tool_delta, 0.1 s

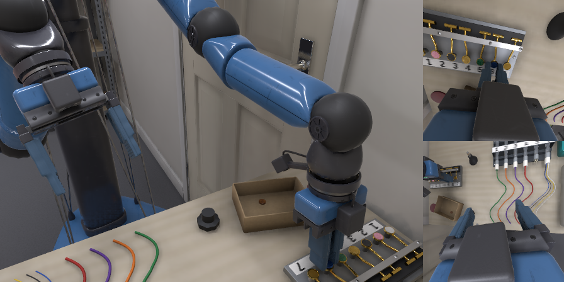R -152 240 333, 45 79 -41, -78 13 -61, 94. L 176 404 321, 6 99 -12, -88 0 -48, 14. Camera 443, 0 52 86, 100 0 0

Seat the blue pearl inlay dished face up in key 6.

R500500500 L498500501500500500497
